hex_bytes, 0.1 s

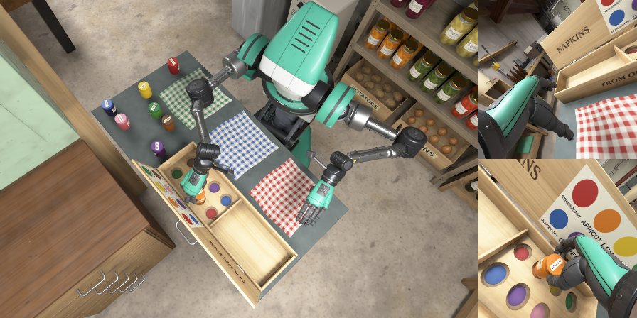R -103 1148 315, -1 100 1, -54 1 -84, 42, tips 16 16 124, 24 73 126, 6 72 125, -10 43 56, -22 42 51. L 297 1110 252, -19 94 -29, 49 34 80, 96, tips 15 12 123, 21 -106 124, 4 -106 125, -13 -107 122, -28 -104 102. Base. Camera 1264, 4 93 37, 100 -5 0

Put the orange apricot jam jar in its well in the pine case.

7FF7FF820800800800B7E800800800800800800800800800800800800800800800800800800800800800000800800800800800800800800800800800800800800800800800800
